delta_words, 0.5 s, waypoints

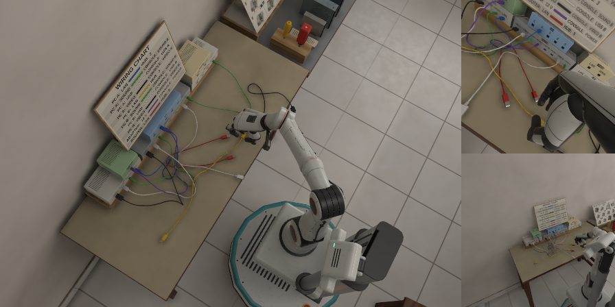R 157 1927 745, -4 100 -7, -91 -1 43, 13, tips 24 42 154, 25 91 156, 9 62 105, -14 57 94, -30 55 85. Base. Camera 1973, 5 94 33, 100 -6 0

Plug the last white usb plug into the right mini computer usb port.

R left 14 up 11 near 53 tipnear 8 ccw 33 tipleft 1 open 1t500500500i500499500m500500500r500501500l500500500
